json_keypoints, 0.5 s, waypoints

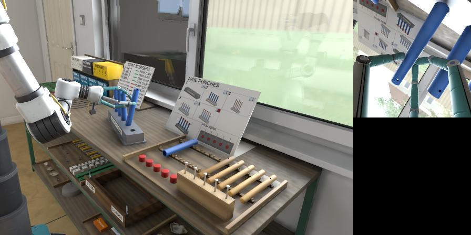R 567 31 161, 92 -27 -27, 27 96 -3, 18, tips 0 -23 199, 5 10 196, -4 10 196. Base. Camera 27 -999 509, 58 74 -34, 80 -60 4
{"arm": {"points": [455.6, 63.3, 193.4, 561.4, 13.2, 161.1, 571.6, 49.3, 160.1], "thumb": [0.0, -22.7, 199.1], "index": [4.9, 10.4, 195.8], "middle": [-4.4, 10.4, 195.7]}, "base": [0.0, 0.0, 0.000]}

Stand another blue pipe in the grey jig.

{"arm": {"points": [422.3, 69.4, 138.5, 534.7, 26.3, 132.9, 540.7, 47.8, 132.9], "thumb": [0.0, -3.1, 193.1], "index": [-3.6, -2.2, 190.8], "middle": [3.0, -1.7, 191.6]}, "base": [0.0, -0.1, 0.000]}
